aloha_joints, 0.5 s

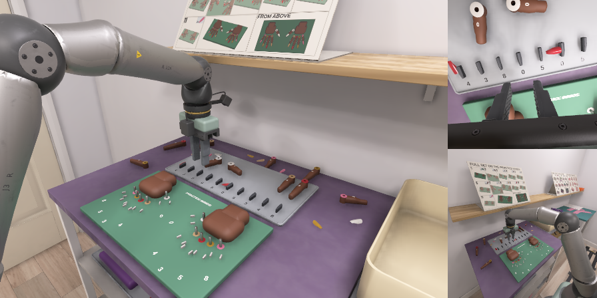R joints -10 25 -1 83 0 73 17, 580 86 82, -1 0 -100, -14 -99 0, 30. Torso joints 299. Base. Camera 125 -398 414, 68 60 -42, 65 -76 -2
[-0.167, 0.433, -0.012, 1.445, 0.005, 1.272, 0.297, 0.27, 0.299, 0.000, 0.000, 0.000]

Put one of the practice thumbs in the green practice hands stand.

[-0.211, 0.669, -0.024, 1.182, 0.018, 1.292, 0.427, 0.27, 0.299, 0.000, 0.000, 0.000]
